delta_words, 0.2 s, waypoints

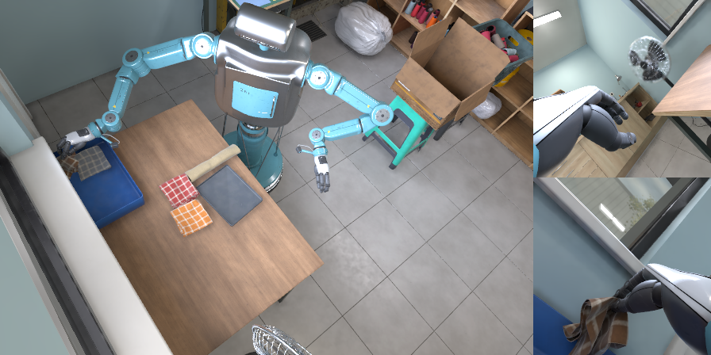R -613 1334 782, -60 67 -44, -54 -74 -40, 0, tips 16 41 126, 23 53 126, 3 49 126. L 423 1391 741, 12 77 -63, -14 64 75, 28, tips 15 -25 125, 21 -68 125, 4 -68 125. Base. Camera 1505, 12 87 48, 99 -13 0

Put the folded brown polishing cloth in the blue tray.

R right 2 down 31 near 1 tipaway 0t502529489i496481492m502491495 L tipaway 0 open 1t500501500i500500500m500500500 B500500500
